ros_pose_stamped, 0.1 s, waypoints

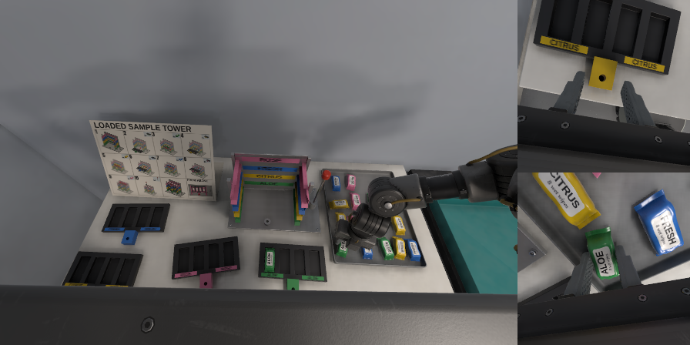R 338 -288 27, 0 0 -100, -36 -93 0, 31. L 144 512 53, 50 -1 -86, -2 -100 0, 50. Base. Head 1 56. Camera 121 1 771, 56 1 -83, 2 -100 0
right_pose: {position: {x: 0.3377, y: -0.2879, z: 0.0266}, orientation: {x: -0.984, y: 0.181, z: 0.002, w: 0.001}}
right_gripper: {position: 0.0314}
left_pose: {position: {x: 0.1438, y: 0.5122, z: 0.0531}, orientation: {x: 0.966, y: -0.010, z: 0.260, w: 0.003}}
left_gripper: {position: 0.0503}
base: {forward: 0.0000, left: 0.0000, turn_left: 0.000}
head: {pan: 0.017, tilt: 0.976}

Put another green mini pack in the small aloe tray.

right_pose: {position: {x: 0.3377, y: -0.2878, z: 0.0365}, orientation: {x: -0.982, y: 0.188, z: 0.004, w: -0.002}}
right_gripper: {position: 0.0262}
left_pose: {position: {x: 0.1437, y: 0.5125, z: 0.0527}, orientation: {x: 0.965, y: -0.017, z: 0.262, w: 0.006}}
base: {forward: -0.0002, left: 0.0000, turn_left: -0.001}
head: {pan: 0.010, tilt: 0.972}
